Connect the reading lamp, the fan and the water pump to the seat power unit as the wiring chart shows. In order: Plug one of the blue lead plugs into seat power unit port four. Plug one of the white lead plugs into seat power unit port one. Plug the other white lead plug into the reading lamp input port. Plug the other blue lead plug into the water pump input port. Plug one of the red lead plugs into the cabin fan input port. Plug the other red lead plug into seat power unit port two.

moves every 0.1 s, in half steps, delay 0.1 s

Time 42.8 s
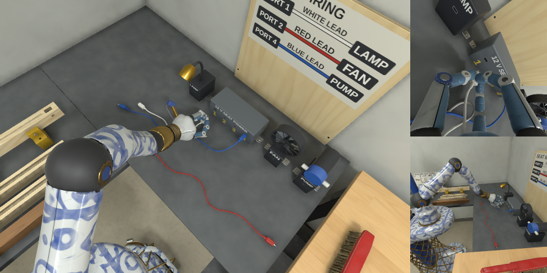C564 R509695364565546561576457452005t500486644i501500639m487510645e453598284

R503500501t499521487i494497496m521475479
Rt499521487
Rt499521487
Rt499521487i494498497
hold
hold
Rt499522486i495498497m522474478
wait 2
R502498504
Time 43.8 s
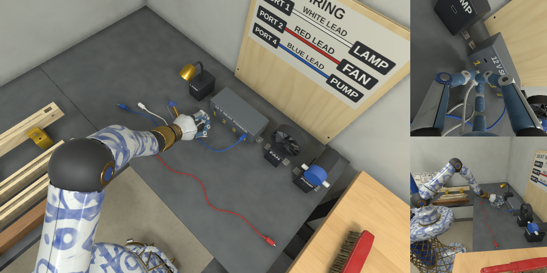C564 R509695364565546561576457452005t500486644i501501640m487510645e453598284

R507496508t499522486i496499498
R509494513499498498500
R511492517
R511490517498500496500
R511492517t499522486i497499499m522473478
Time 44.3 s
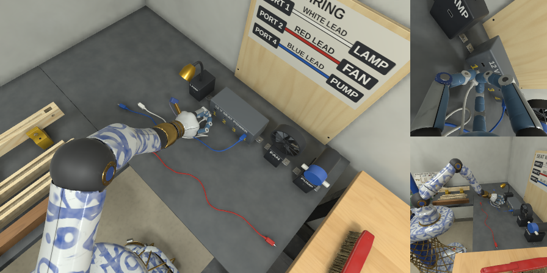C564 R511693367565545561576455453005t500486644i502501640m487510645e454599284

R512496514499500498500t499522486m522473477
R513498511t499522485
R511502508t499523485
R509502509t499523485
R508504507t499523485m522472477
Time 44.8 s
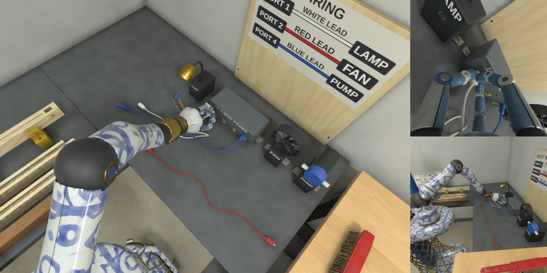C564 R514693370565545561576454453005t500486644i502501640m487510645e454601285

R507502505t499523485i498499499
R507500505t499525483i494497497m525471473
R507500505t499528480i491495494m528470469
Rt499530477i488493490m531469464
Rt498530478i488493491
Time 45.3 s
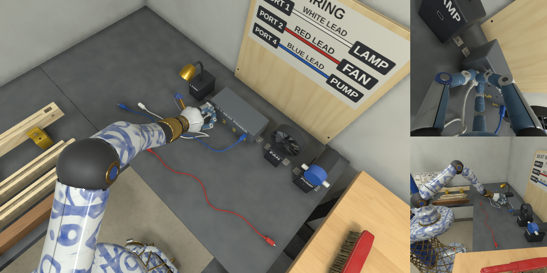C564 R515693371565545561576454453005t500487644i501501640m487510645e455601286

Rt498527481m529470468
Rt498527481
Rt498527481
Rt498527481i489494492
Rt498527480m529469467
Rt498527480
Rt498528480
R506502506t498528481i490494493
R508502507t498528481
R509504509t498528480
R512504509t498527481
R514504513t498528481
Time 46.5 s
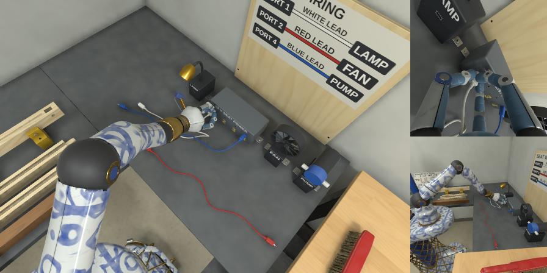C564 R515693371565545561576454453005t500486644i501501640m487510645e455602286

R514506513t498527481i491495494
R511506512t498528481
R508504507t500526483i478487479m533479471
R505504504
R504502503
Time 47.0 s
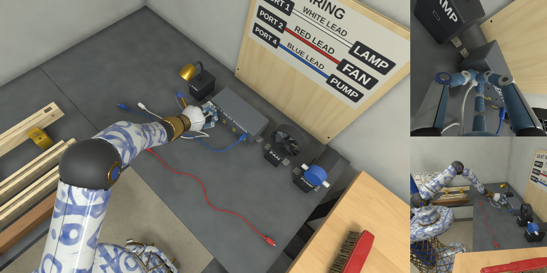C564 R516693372565545561576454453005t500486644i501501640m488510645e455603286

hold
Ri478487478m531476471
hold
hold
R502502499
R498502496
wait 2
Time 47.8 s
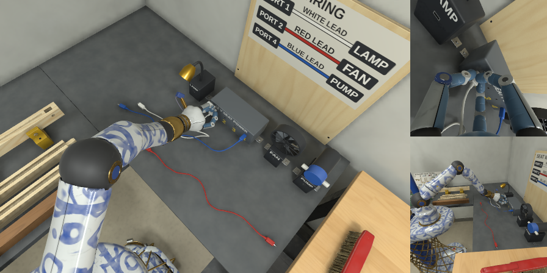C564 R516693372565545561575454453005t500486644i501501640m489511645e455602286

hold
Rt500514492i488493490m517486488
Rt500499500i499500500m501500500
Ri501500500m499500500
R500502500t500499500i501501500m499500500
Rt500499500i502501500m499500500
R502500499t500498499i503502500m498501499
Rt500493501i514508504m493501500
Rt500490502i515509505m492501501
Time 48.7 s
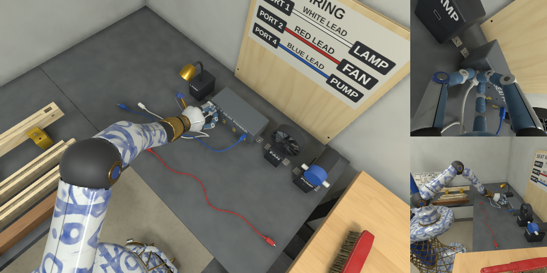C564 R516694372565545561576454453015t500481644i506504641m485513645e455602286

Ri513508505m494500501
Rt500498501i508505503m497499501
R497498499i506503503
R495496496i507504503
R486492487i508504503
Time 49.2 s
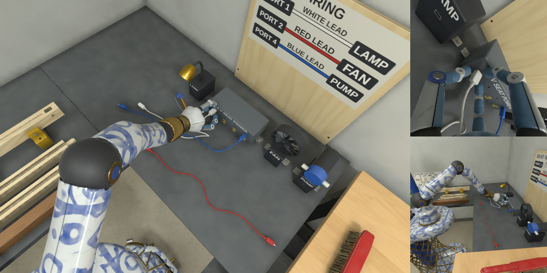C564 R515693371565545561576454453031t500475646i518511645m479513646e455602286

R473484472i507503502m499500500
R458474466499492498500i502501500
R450468468499480498500i499499500
R448470481497468499500
R447476495496454500500i498499500
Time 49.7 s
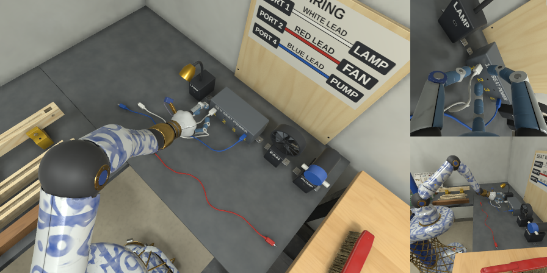C564 R504687365557545569581453463035t500475646i523513647m478513646e454591279

R446480505494444501500
R445482508494440501500
R445484508494438501500
R446490509494438501500
R446494509495438503500
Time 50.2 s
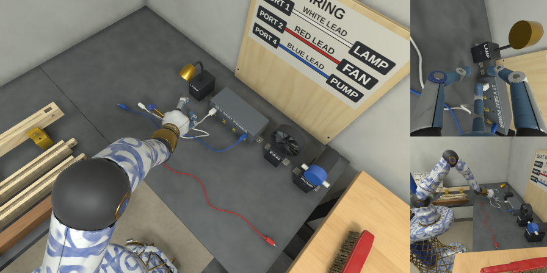C564 R489683367517550585588453510034t500475646i522513647m478513646e468586268

R446496509495438503500
R454498507496444500500
R466500505497456499500
R472504504496466502500
R475502505497470504500
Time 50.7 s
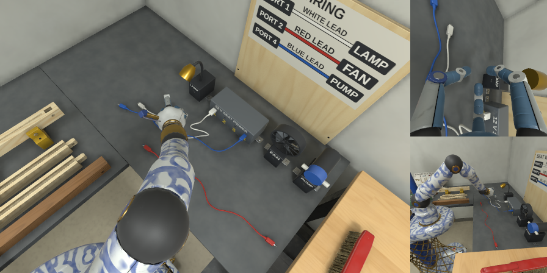C564 R476684369481554582576455547034t500475646i522513647m478513646e489593259

R479502507501470502500e560554481
R475510509500464500500e500520521
R458522507496456500500
R450528509493450499500
R450530509494446501500
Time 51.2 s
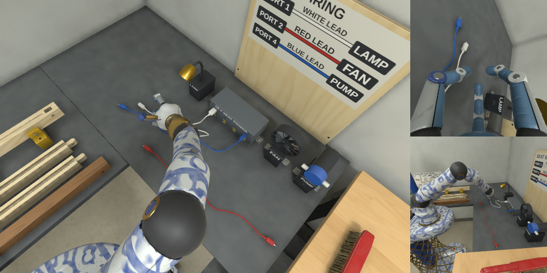C564 R466687371454556569555456571034t500475646i522513647m478513646e489600266

R453536510496452500500
R458542512496464500500
R471536509497478499500
R485524506
R496510502
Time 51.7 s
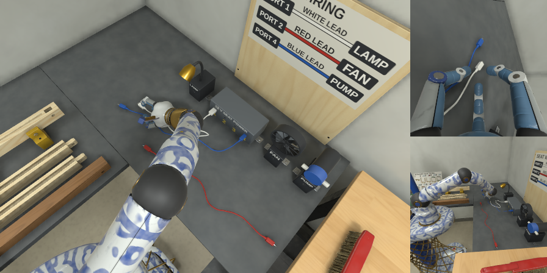C564 R457696373437558552533459585034t500475646i522513647m478513646e484611277

R500504500
hold
R498500501
hold
hold
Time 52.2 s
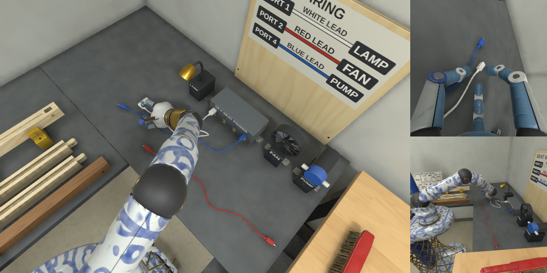C564 R457697373437558552533459585034t500475646i522513647m478513646e483611277

hold
R497500504t500502501i498499500m502499501
R492502511t500504499i493496497m506497498
R482508526500498500500t500501500i498499500m501499500
R475512537m501500500
R474516535e486534524
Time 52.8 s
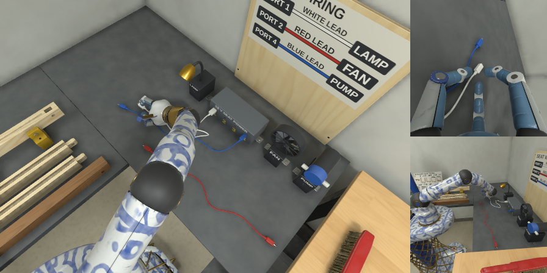C564 R453699378436558551532459586028t500477646i519511646m481511646e480615281

R477516529500500500500
R485518518
R488518511
R494512506
R497506504
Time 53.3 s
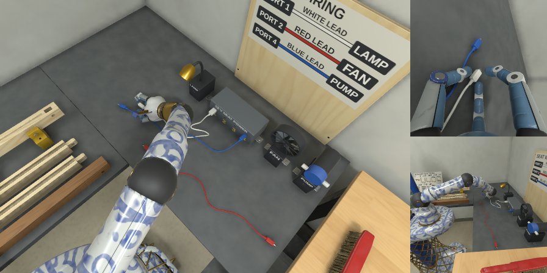C564 R449703382436558551532459586029t500477646i519511647m481512646e478621284

hold
hold
R500502500
hold
Rt500499501
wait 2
R500504500t500504501i495497500m504497500
R501506502
R501506502t500505500i495497500
R500506500t500505500i495497500m504497500
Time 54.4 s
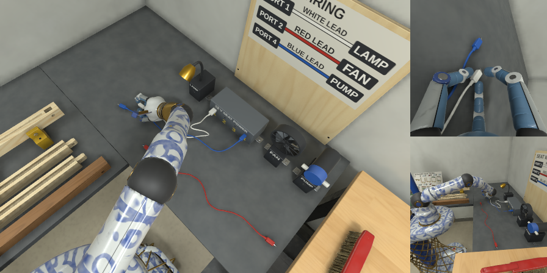C564 R449703383436557551532459586020t500483647i515509647m484510646e478622285

R500506500
Rt500499500i498499499m500499500
Rt500507496i489493493m510492494
Rt500514492i480489486m519487487
R500496500t500515491i481489486m519487486
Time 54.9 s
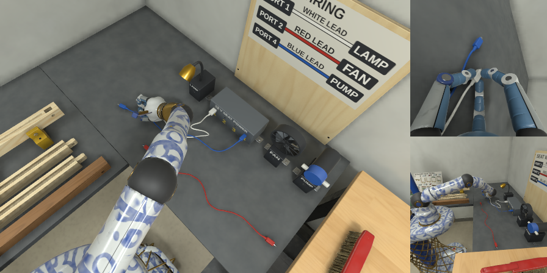C564 R449704383436557551532459586008t500487645i507504643m488509646e478622285

R500490500t500515492i487493491m519486487
R500490500t500512494i491495495m515487490
Rt500510495i495497497m513488491
Ri496497498m512488492
Ri496498498
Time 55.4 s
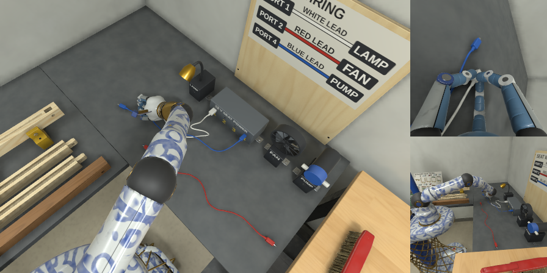C564 R449703383436558551532459585004t500487645i503502641m489509645e478621285

Rt500513494i494497496m514487490
R500496500t500519489i487492490m521483483
R502488499500502500500i486492489m522482482
R504464498500508500500i487492490
R505442497503518501500m521482483
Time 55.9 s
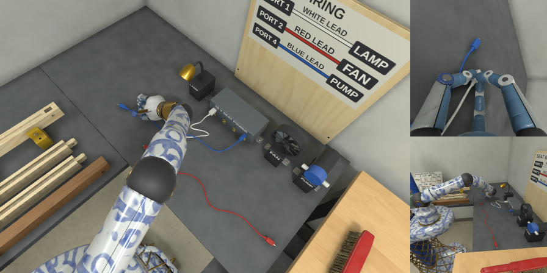C564 R449701383437558552533459585003t500488645i502502641m489509645e478617284

R517440498504534500500
R528452496505546502500e532440450
R537464496504552503500e551464444
R536478494503552501500i488493491m520481483e585510435
R527490492500542500500i487492490m522480482e621582426
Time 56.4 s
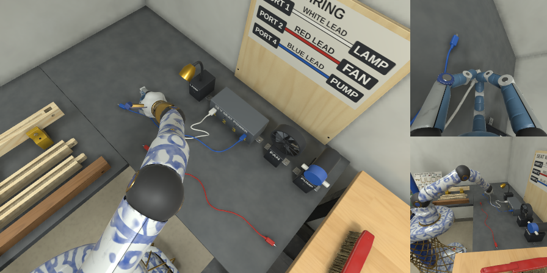C564 R456688383459555573561457566003t500488645i502501641m489509645e489607270

R527488492500534500500e622632431
R536478499504534500500m522480482e586630445
R535482501507540501500t499522487i485491488m524479479e548610467
R537492500505548502500t499524484i482490485m527478475
R539498501505554502500t499525484i481489484m528477474
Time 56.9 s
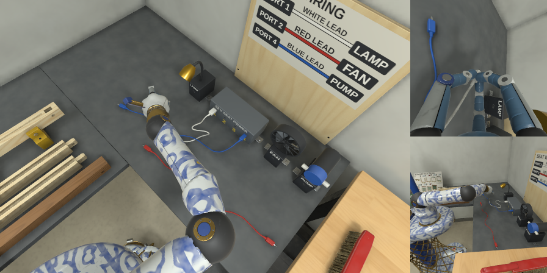C564 R464686382487553584580456541003t500488645i502501641m488508645e508635259

R539502501507556501500t499525483i482490484
R537508500507556501500t499525484i482490485
R537512500505558502500
R535518501504558500500
R533524502504556500500t499525484i483490486m527477474
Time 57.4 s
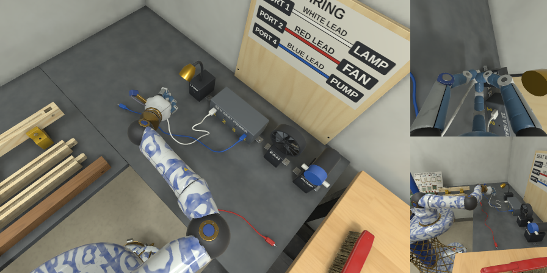C564 R476686381528549582590456496002t500488645i501501641m488508645e504647265

R533526502504554500500
R532524505504552498500
R530526513504542498500t499525484i484491487
R528524521504530498500
R523518521502518499500
